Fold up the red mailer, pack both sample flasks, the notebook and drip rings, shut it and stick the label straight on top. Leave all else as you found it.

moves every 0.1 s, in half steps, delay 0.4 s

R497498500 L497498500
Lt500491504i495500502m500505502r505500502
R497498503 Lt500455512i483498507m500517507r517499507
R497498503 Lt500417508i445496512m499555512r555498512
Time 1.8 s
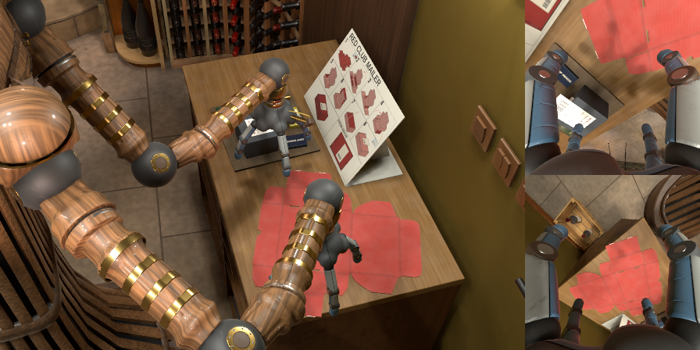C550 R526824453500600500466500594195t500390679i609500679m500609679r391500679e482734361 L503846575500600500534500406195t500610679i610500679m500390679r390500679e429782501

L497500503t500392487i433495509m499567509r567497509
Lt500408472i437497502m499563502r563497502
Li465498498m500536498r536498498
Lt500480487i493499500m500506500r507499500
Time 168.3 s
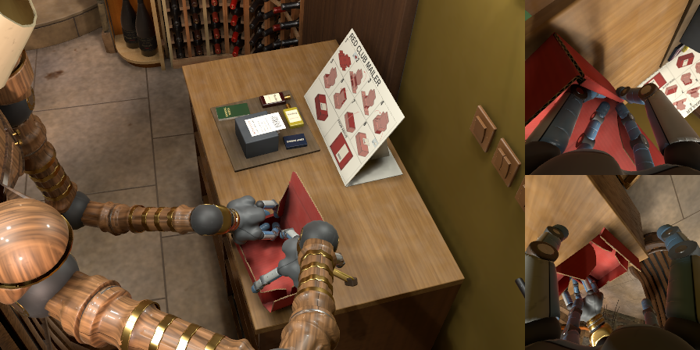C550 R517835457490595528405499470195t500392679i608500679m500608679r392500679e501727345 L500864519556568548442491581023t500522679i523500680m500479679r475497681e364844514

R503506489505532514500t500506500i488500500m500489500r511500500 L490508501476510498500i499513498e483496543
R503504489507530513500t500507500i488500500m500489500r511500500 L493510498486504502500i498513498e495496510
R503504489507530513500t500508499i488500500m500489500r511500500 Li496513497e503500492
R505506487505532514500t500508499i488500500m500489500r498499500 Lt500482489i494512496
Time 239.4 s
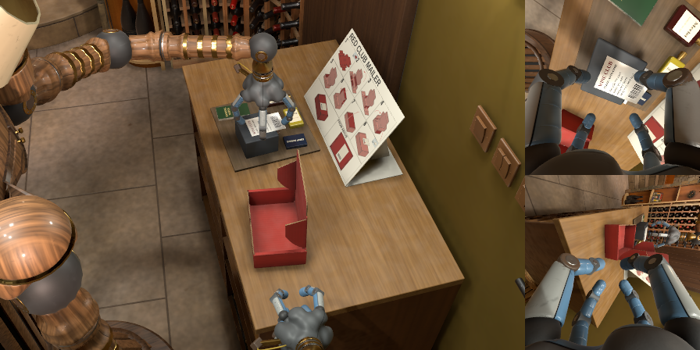C550 R514840440488550586565439545045t500467679i533500678m500532679r467500679e425842383 L495847602500600500501500600111t500565679i565500679m500435679r435500679e390777602

B520541482
B524548479
B527552478
B527553477
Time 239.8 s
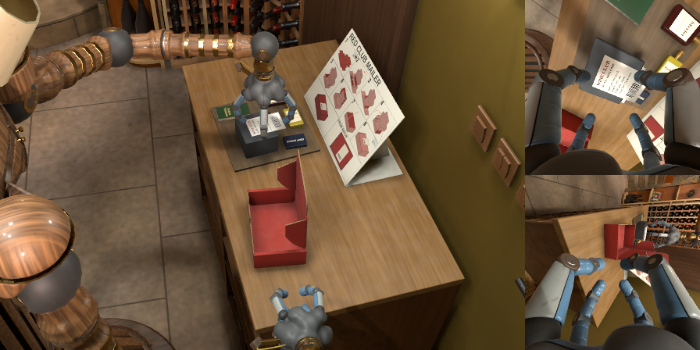C550 R514840441489550586565438544045t500467679i533500678m500532679r467500679e425842386 L497846603500600501502499600111t500565679i565500679m500435679r435500679e392777606

B524549478
B521542481
B517533485
B511522490
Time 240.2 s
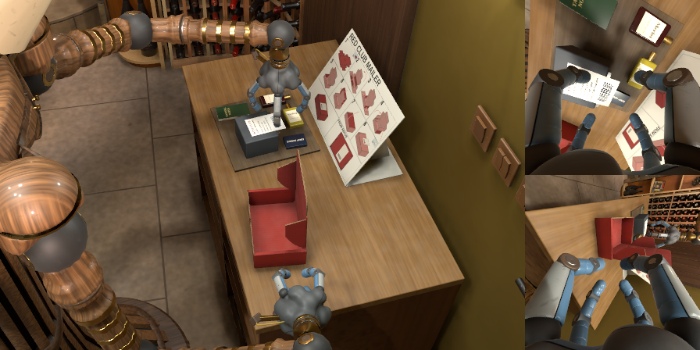C550 R516840456494550586568439540045t500467679i533500678m500532679r467500679e423842405 L509847619500600500508500600111t500565679i565500679m500435679r435500679e405777626

B504510496
hold
hold
hold
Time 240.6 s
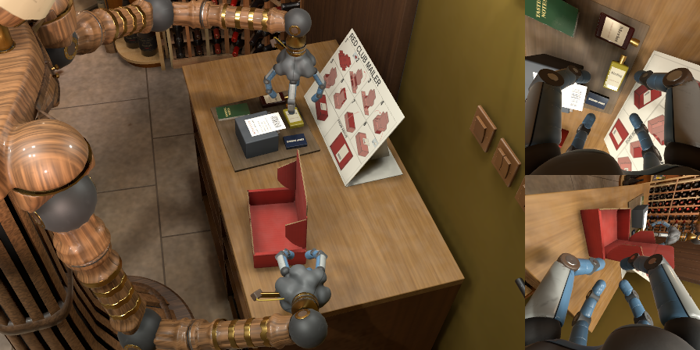C550 R519840468499550586570439536045t500467679i533500678m500532679r467500679e423842423 L521847631500600500514500599111t500565679i565500679m500435679r435500679e417777645

hold
hold
hold
hold
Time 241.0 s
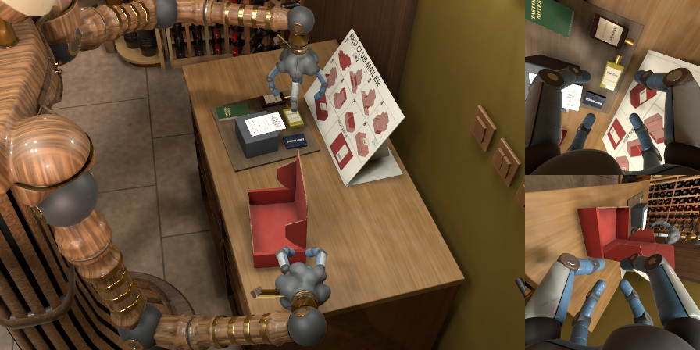C550 R519840469500550587570439535045t500467679i533500678m500532679r467500679e422842425 L522846632500600500515500599111t500565679i565500679m500435679r435500679e418777647

hold
hold
L489532502500502500500t500499500i499500500m500501500r501500500
L480566505
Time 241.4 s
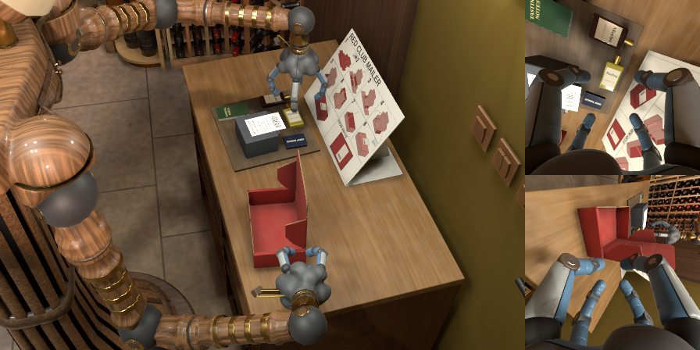C550 R519840469500550587571439536045t500467679i533500678m500532679r467500679e423842425 L522847632500600500515500599111t500565679i565500679m500435679r435500679e418777647

L484578504
L494570500
L497560497
L497546497e506514489
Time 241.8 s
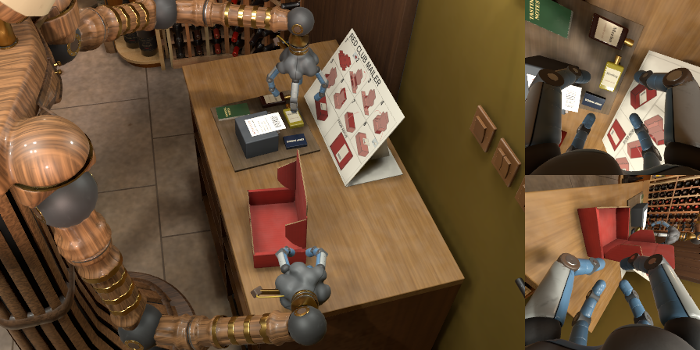C550 R519840469500550587571439536045t500467679i533500678m500532679r467500679e423842425 L521849632500600500516500599111t500565679i565500679m500435679r435500679e418778647

L497538497
L499530499
L499516499
hold
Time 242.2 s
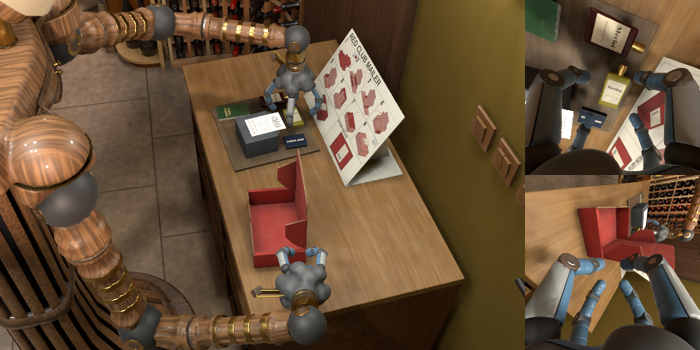C550 R519840469500550587571439536045t500467679i533500678m500532679r467500679e423842425 L519865633500600500516500599109t500564679i564500679m500435679r436500679e416786643

hold
Lt500497500i497500500m500503500r503500500
Lt500495500i495500500m500505500r505500500
Lt500494500i495500500m500505500r505500500
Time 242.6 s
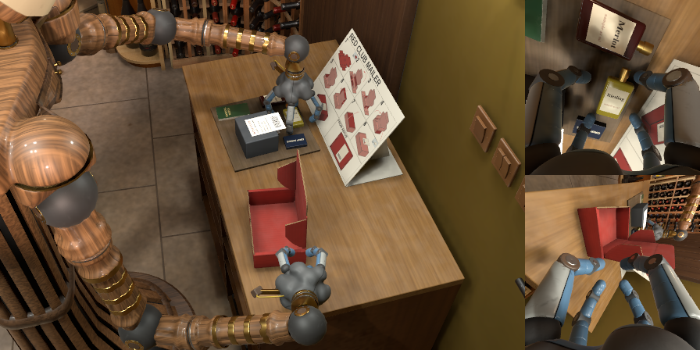C550 R519840469500550587571439536045t500467679i533500678m500532679r467500679e423842425 L520872633500600500516500599109t500564679i564500679m500435679r436500679e416788642

Lt500494500i495500500m500505500r505500500
Lt500494500i495500500m500505500r505500500
Lt500494500i495500500m500506500r505500500
Lt500499500i495500500m500506500r505500500
L499498499i495500500m500501500r505500500
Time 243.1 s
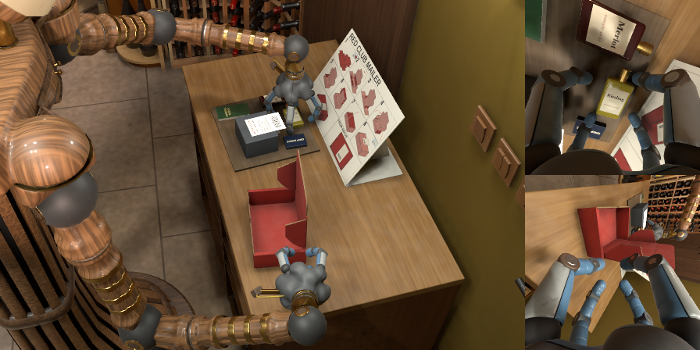C550 R519840469500550587571439536045t500467679i533500678m500532679r467500679e423842425 L519872633500600500516500599101t500560679i561500679m500439679r439500679e416788642

Li495500500r505500500
Li495500500r505500500
Li495500500r505500500
Li495500500r505500500
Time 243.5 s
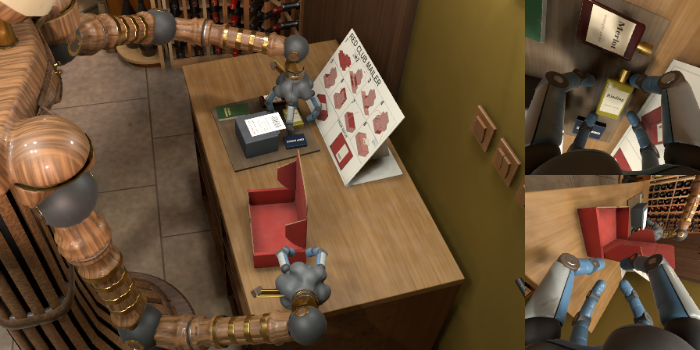C550 R519840469500550587571439536045t500467679i533500678m500532679r467500679e423842425 L519872633500600500516500599093t500555680i555500679m500443679r445500679e416788642

Li495500500r505500500
Li495500500r505500500
Li495500500r505500500
Li495500500r505500500
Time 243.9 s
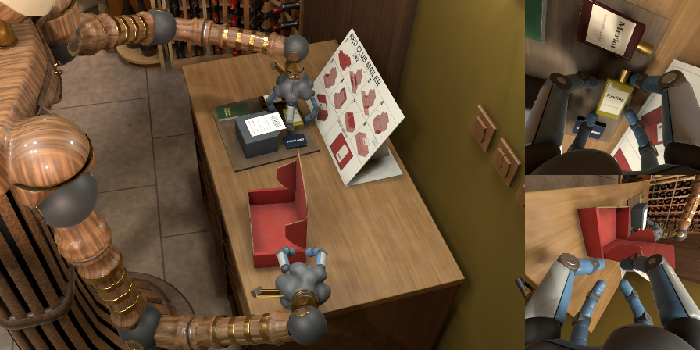C550 R519840469500550587571439536045t500467679i533500678m500532679r467500679e423842425 L519872633500600500516500599094t500556679i549500679m500443680r451500679e416788642

Li495500500r505500500
Li495500500r505500500
Li495500500r505500500
Li495500500r501500500
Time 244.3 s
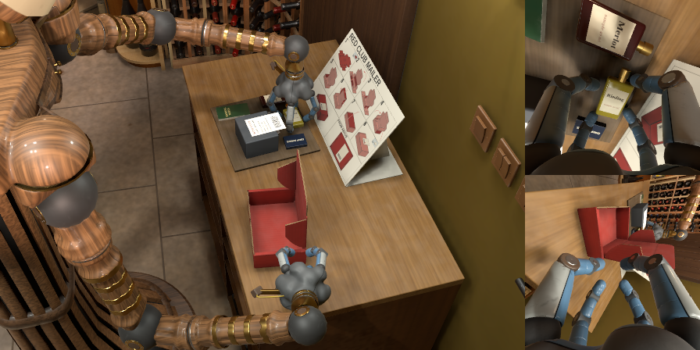C550 R519840469500550587571439536045t500467679i533500678m500532679r467500679e423842425 L519872633500600500516500599094t500556679i544500679m500443679r457500679e416788642

Li495500500
Li494500500
Lt500496499i496500498m500506499r506500498
Lt500491498i489500495m500513497r513500496
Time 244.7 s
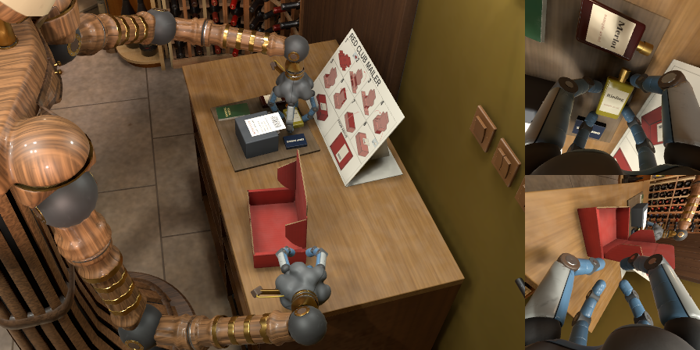C550 R519840469500550587571439536045t500467679i533500678m500532679r467500679e423842425 L520872633500600500516500599094t500556679i538500679m500443680r461500679e416788642

Lt500487496i484500492m500519495r519500492
Lt500487496i483500492m500517495r518500492
hold
hold
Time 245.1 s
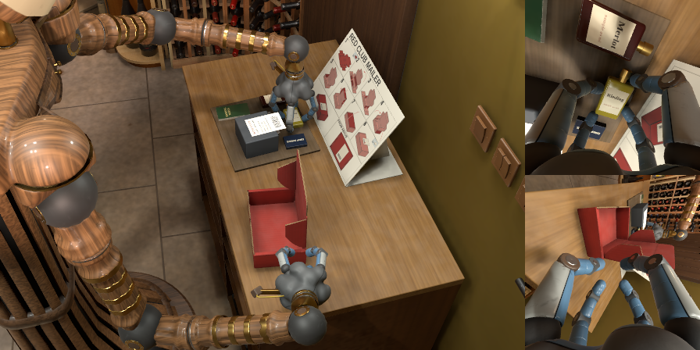C550 R519840469500550587571439536045t500467679i533500678m500532679r467500679e423842425 L519872633500600500516500599092t500555679i534500680m500444679r461500679e416788642

hold
hold
L497494500
R496498498
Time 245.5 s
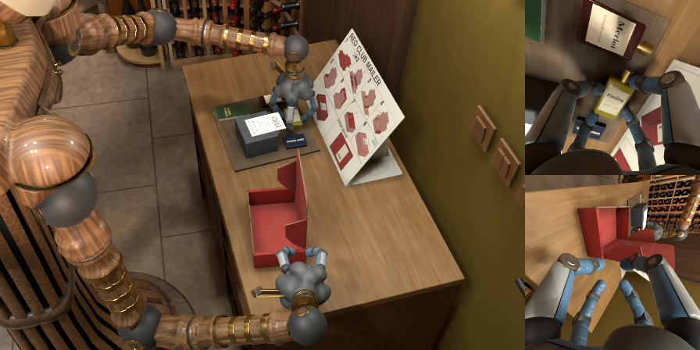C550 R519840469500550587571439536045t500467679i533500678m500532679r467500679e423842425 L519873633500600500516500599086t500552678i533500678m501447678r465500678e416788642

hold
R499498499
hold
L499494499
L499472499
L499442499
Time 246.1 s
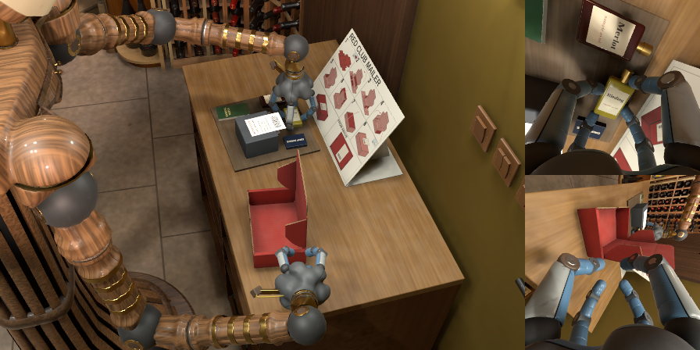C550 R518840469500550587571439536045t500467679i533500678m500532679r467500679e422842425 L519872633500600500516500599086t500552678i533500678m501447678r465500678e416788642

L499414499
L495402494500502500500e506458521
L485410475499506501500
L472428455499512501500
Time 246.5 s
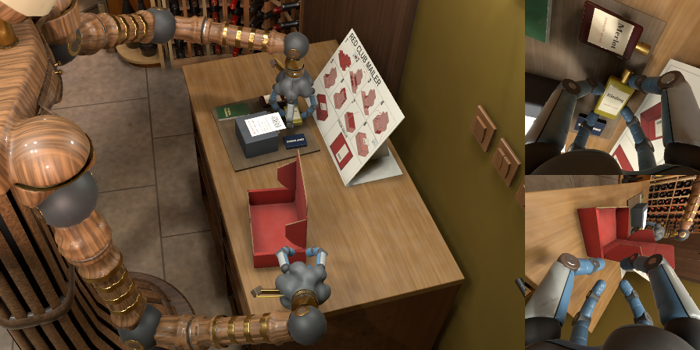C550 R519840469500550587571439536045t500467679i533500678m500532679r467500679e423842425 L519868633500600500516500599086t500552678i533500678m501447678r465500678e416787643

L457460431499518501500
L448486415499522501500r516501494
L442498409500522503500e483514499
L441500407500522503500e486512500
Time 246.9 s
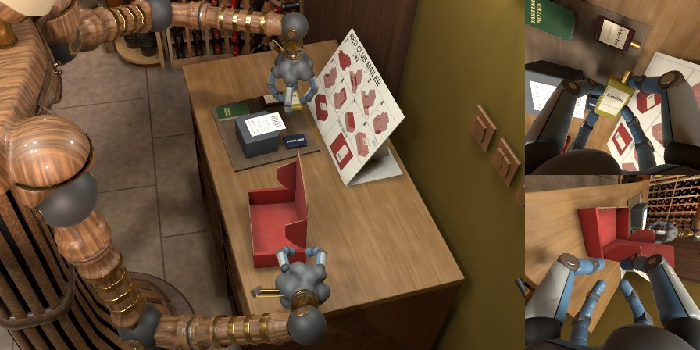C550 R519840469500550587571439536045t500467679i533500678m500532679r467500679e423842425 L517849630501600500519500598086t500552678i533500678m501447678r465500678e414780648

L441500407499524501500
L441500407499524501500
L442500406499524501500
L442500406499524501500
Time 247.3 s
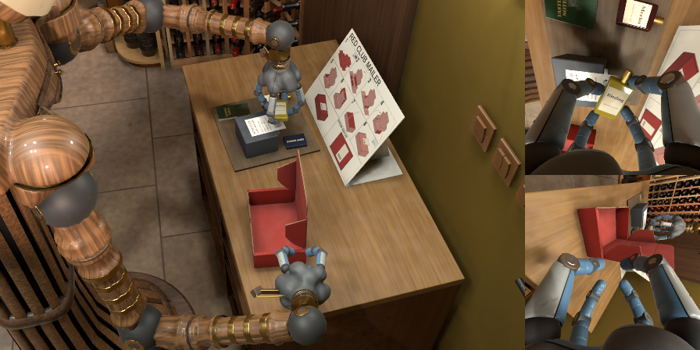C550 R519840469500550587570439536045t500467679i533500678m500532679r467500679e423842425 L506845612501600501534499594086t500553678i533500678m501447678r465500678e409782649

L444500405499522501500
L448500403499520501500e523506487
L458502399498518504500e548478493
L471502396498514504500e564478484
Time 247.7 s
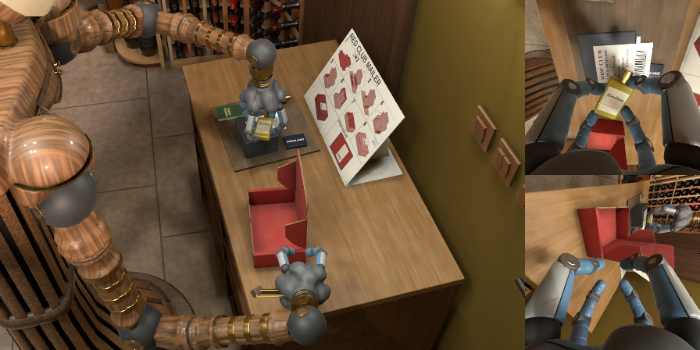C550 R519840469500550587571439536045t500467679i533500678m500532679r467500679e423842425 L493845592501600501551499586086t500553678i533500678m501447678r465500678e406786648

L488502393499508501500
L498502392499504501500
L505502394i484501493m499517495r516502493
L509502393
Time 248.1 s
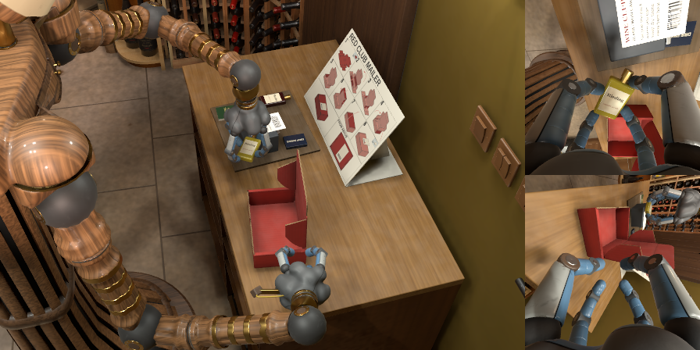C550 R519840469500550587571439536045t500467679i533500678m500532679r467500679e423842425 L483846570500600501563499578086t500553678i533500678m501447678r465500678e411785646

L509504393e580494439
L511504397e584474441
L519504403e576484435
L530508409
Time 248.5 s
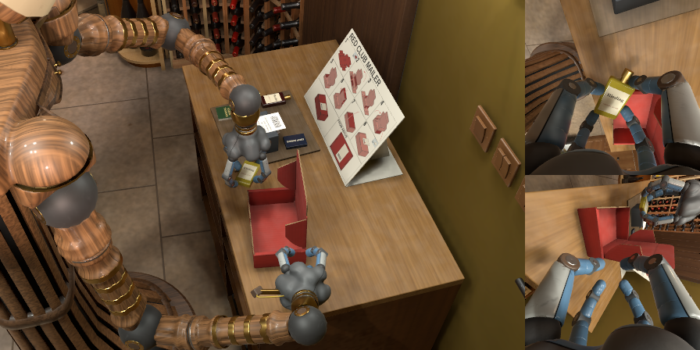C550 R519840469500550587571439536045t500467679i533500678m500532679r467500679e423842425 L484847547499600500565500576086t500553678i533500678m501447678r465500678e427788636

L552514435
L569520463
L569530480
L557540488
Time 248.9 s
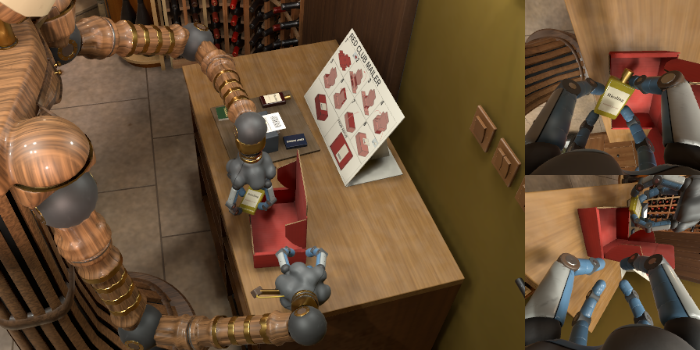C550 R519840469500550587571439536045t500467679i533500678m500532679r467500679e423842425 L488848524499600501565500576086t500553678i533500678m501447678r465500678e445785621

L536554494
L515562502499500496500
L503562506
L500554506
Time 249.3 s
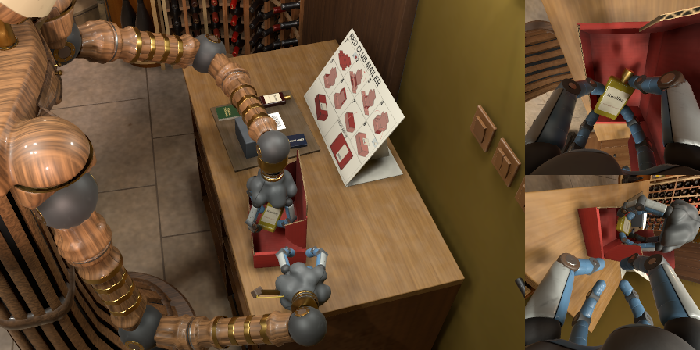C550 R519840469500550587571439536045t500467679i533500678m500532679r467500679e423842425 L502854515498600501565501576086t500553678i533500678m501447678r465500678e454786608

L498544504e483530491
L500532503
L499516501
hold
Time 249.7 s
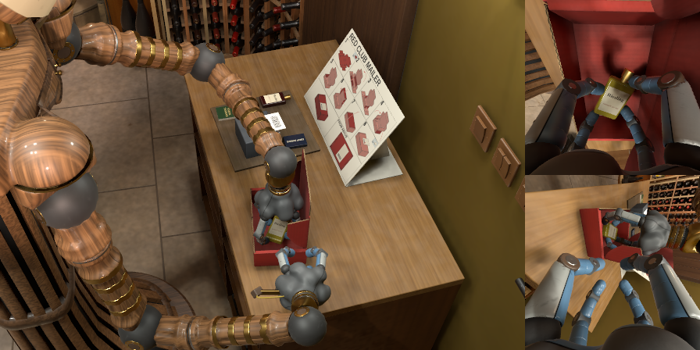C550 R519840469500550587571439536045t500467679i533500678m500532679r467500679e423842425 L506868515499600500565500576086t500553678i533500678m501447678r465500678e453790604

hold
hold
hold
R497498503 L497498503
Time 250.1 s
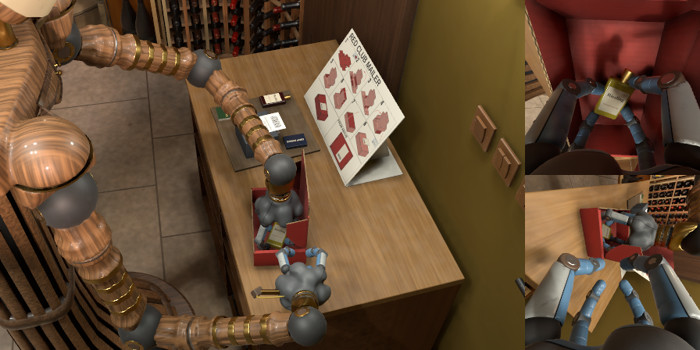C550 R519840469500550587571439535045t500467679i533500678m500532679r467500679e423842425 L506874515500600500565500576086t500553678i533500678m501447678r465500678e451795603

hold
R497498503 L497498503
R497498503
L499498501
hold
L499500501t500494498i492500497m499508498r508501497
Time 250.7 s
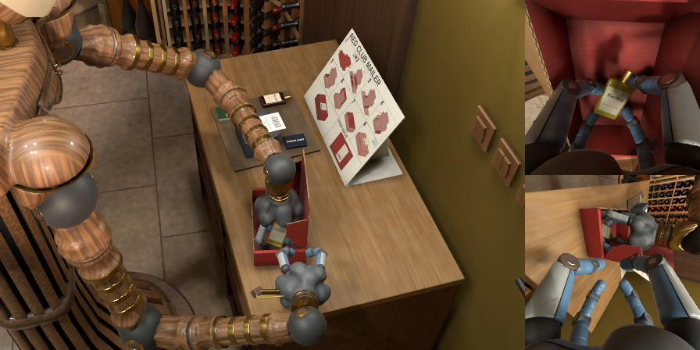C550 R519840469500550587571439536045t500467679i533500678m500532679r467500679e423842425 L506874515500600500565500576086t500553678i533500678m501447678r465500678e451795603

Lt500499500i499500500m500501500r501500500
L496482501t500501500i501500500m500499500r499500500
L496452501t500501500i501500500m500498500r499500500
L497430503t500502500i502500500m500498500r498500500
L497426500t500503500i502500500m500498500r497500500
L484430504t500508500i513500500m500492500r487500500
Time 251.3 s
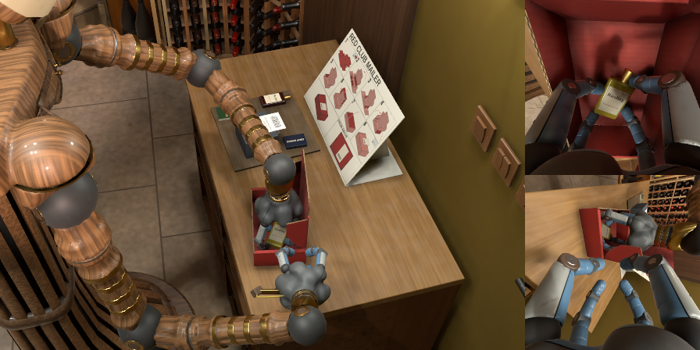C550 R519840469500550587571439536045t500467679i533500678m500532679r467500679e422842425 L506874515500600500565500576088t500554679i534500679m500446679r464500679e450795603

L463438510i519500500r481500500
L440448518t500504500i520500500m500495500r482500500e488488534
L420462526t500499500i514500500m499500500
L423474547t500497500m500502500
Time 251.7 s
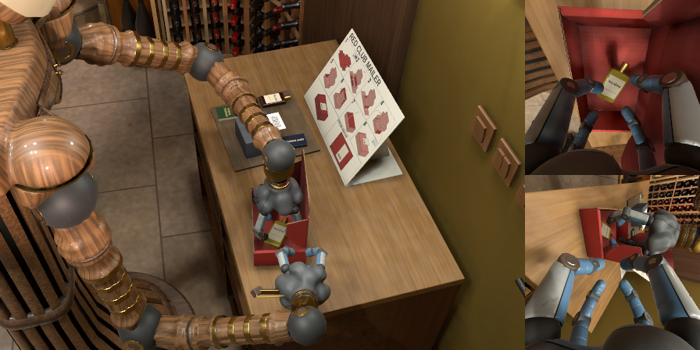C550 R519840469500550587571439535045t500467679i533500678m500532679r467500679e422842425 L505859515500600500565500576093t500557679i536500679m500444679r461500679e452791605

L442484573m500503500
L464492594
L478496603
L485496604
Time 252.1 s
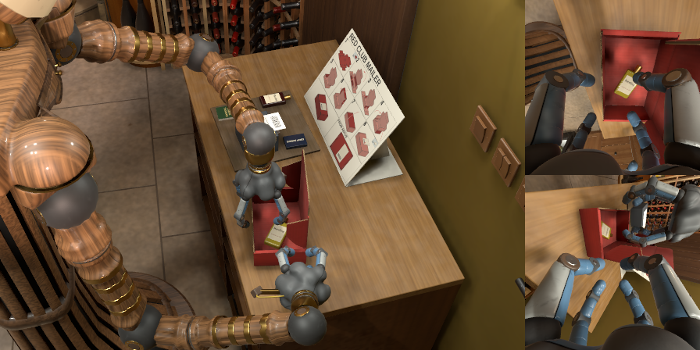C550 R519840469500550587571439535045t500467679i533500678m500532679r467500679e422842425 L491849520501600500565500576103t500561679i557500679m500438679r442500679e449789613

L488496604
L487496603e436472563
L488496601e434472559
L492496603t500499500i498500500m500502500r503500500
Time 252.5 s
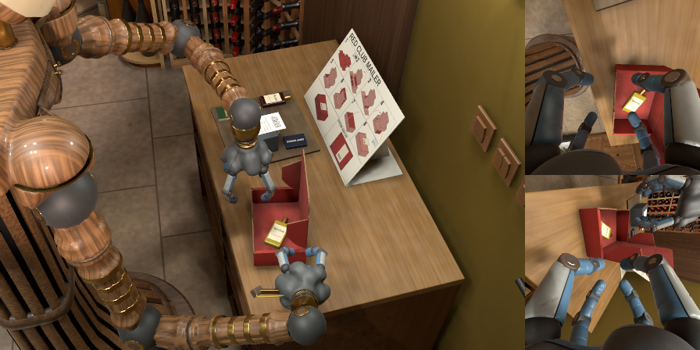C550 R519840469500550587571439535045t500467679i533500678m500532679r467500679e423842425 L484847540501600499565500576099t500559679i559500679m500441679r441500679e435788629

L499496602501498501500t500495499i492500498m500508499r509500498
L506496601501496501500t500499500i497500500m500502500r503500500
L516498600500494500500i501500500m500499500r498500500
L521498598501494499500
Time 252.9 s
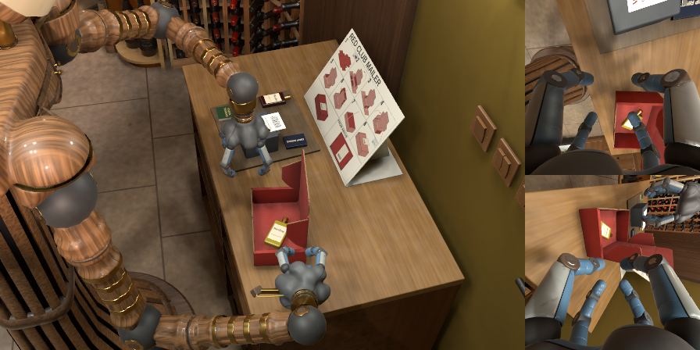C550 R519840469500550587571439535045t500467679i533500678m500532679r467500679e422842425 L482846563500600499565500576099t500559679i559500679m500441679r441500679e419783643

L522498600503494500500
L523498598501494499500
L525498597501492499500
L525498597500492500500
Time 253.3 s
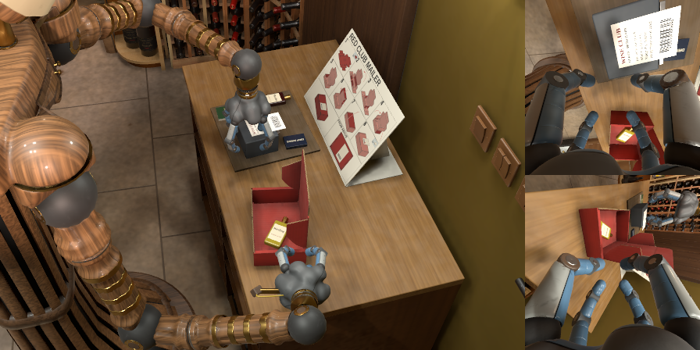C550 R519840470500550587571439536045t500467679i533500678m500532679r467500679e423842425 L485846586500600499563501578095t500558678i556500678m500443678r444500679e405779652

L525498597500494500500
L523498598501494499500e495478510
L522498597501494499500e500478508
L525496597501492499500e503482506
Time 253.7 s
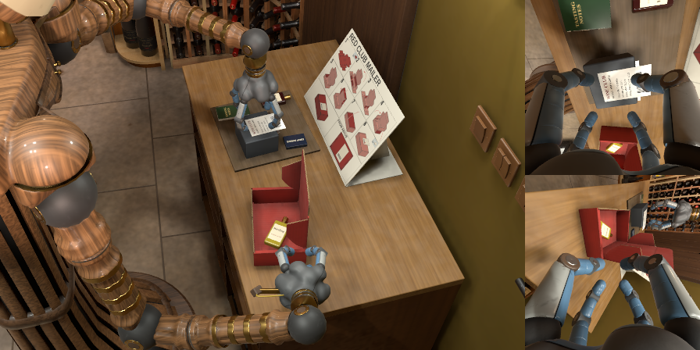C550 R519840470500550587571439536045t500467679i533500678m500532679r467500679e423842425 L490846608500600499559501581096t500558679i557500678m500442678r442500679e398775656

L524498596501492499500
L525498597503494497500
L525498597504494499500
L519496573503494500500
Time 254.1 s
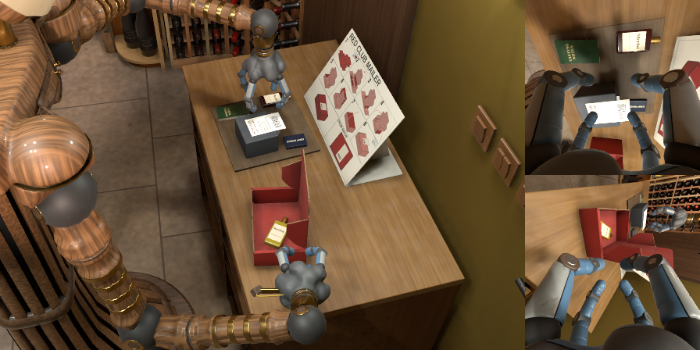C550 R519840470500550587571439536045t500467679i533500678m500532679r467500679e423842425 L496846631499600499555501584096t500558679i557500678m500442678r442500679e396771658

L507496531
hold
hold
hold
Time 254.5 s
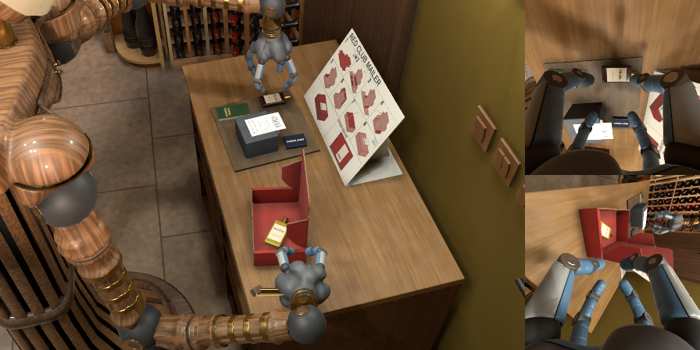C550 R519840470500550587571439536045t500467679i533500678m500532679r467500679e422842425 L502846653499600499550501586096t500558679i557500678m500442678r442500679e398768659

hold
R500500497 L499498496
R500500494 L500498494
L500498494
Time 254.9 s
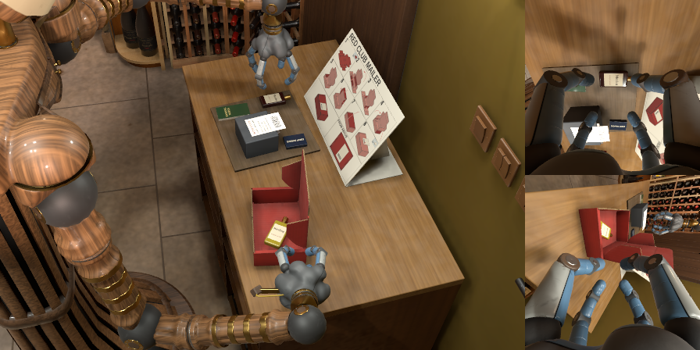C550 R518840470500550587570439536045t500467679i533500678m500532679r467500679e422842425 L502846655499600500550501587096t500558679i557500678m500442678r442500679e398767659

hold
hold
hold
L499534499500502500500e506510495
L500568500500504500500
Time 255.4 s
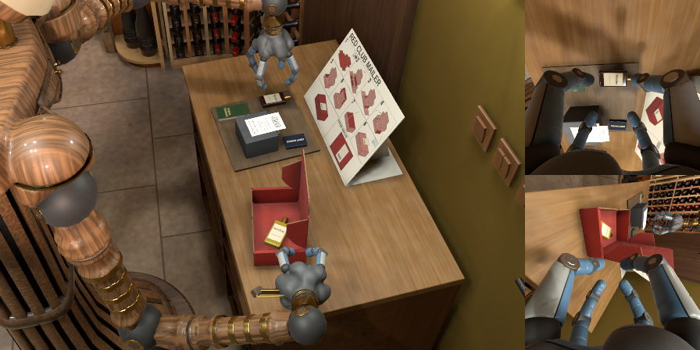C550 R519840469500550587571439536045t500467679i533500678m500532679r467500679e423842425 L503846654499600500550500587096t500558679i557500678m500442678r442500679e399767659

L500578500
L500570500
L497558497
L497546497
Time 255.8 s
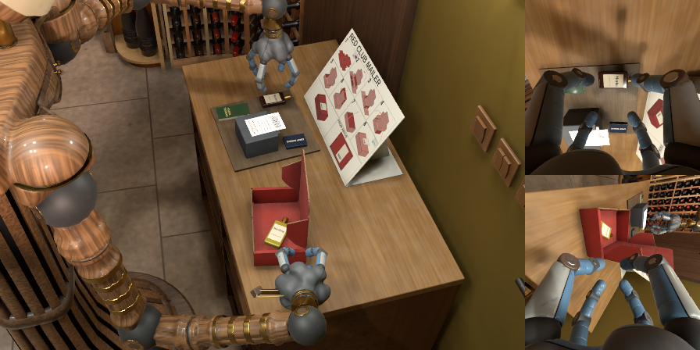C550 R519840469500550587570439536045t500467679i533500678m500532679r467500679e423842425 L502852654499600500550501586096t500558679i557500678m500442678r442500679e399768658

L497536497
L497530497
L499516499
hold
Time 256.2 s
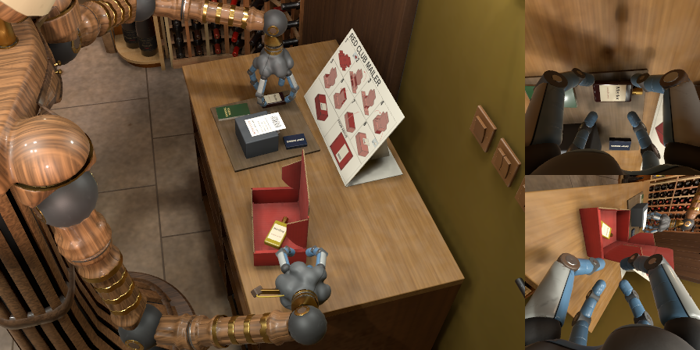C550 R519840469500550587571439536045t500467679i533500678m500532679r467500679e423842425 L503867655499600499551501586096t500558679i557500678m500442678r442500679e400776655

L499496499
Lt500498500i498500500m500502500r502500500
Lt500496500i496500500m500504500r504500500
Lt500496500
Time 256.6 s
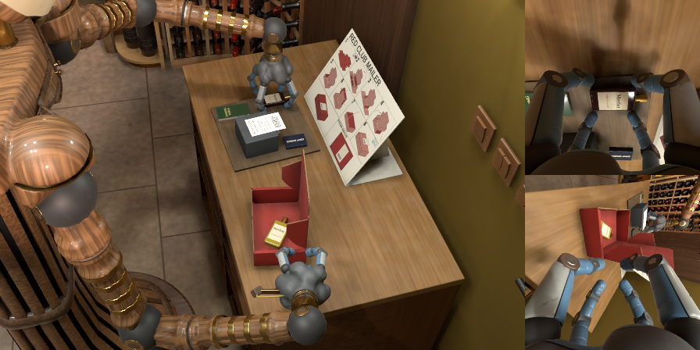C550 R519840469500550587571439536045t500467679i533500678m500532679r467500679e423842425 L503872654499600500551501586096t500558679i557500678m500442678r442500679e401780653

Lt500496500i496500500m500504500r504500500
Lt500496500i496500500m500504500r504500500
Lt500496500i496500500m500504500r504500500
Lt500496500i496500500m500504500r504500500
Lt500496500i496500500m500504500r504500500
Lt500496500i496500500m500504500r504500500
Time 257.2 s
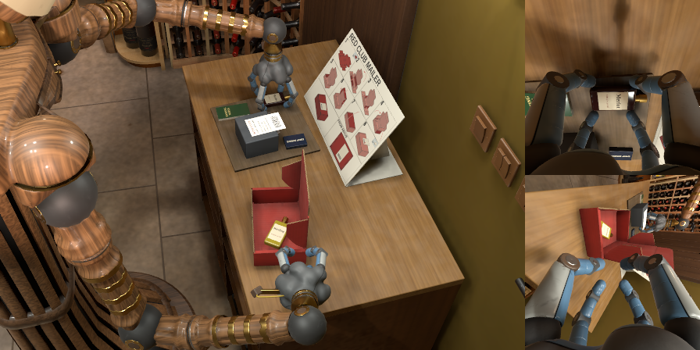C550 R519840469500550587571439536045t500467679i533500678m500532679r467500679e423842425 L503872655499600500551500586087t500553678i553500678m500447678r447500678e401780653

Lt500501500i496500500m500504500r504500500
Li496500500m500499500r504500500
Lt500498500i498500500m500502500r502500500
Lt500492498i491499497m500509497r509500497
Lt500487497i485499495m500516495r515500495
Lt500487496i483499494m501517494r518500494
Lm502515495r516502494
Li486496495m504513496r515505494
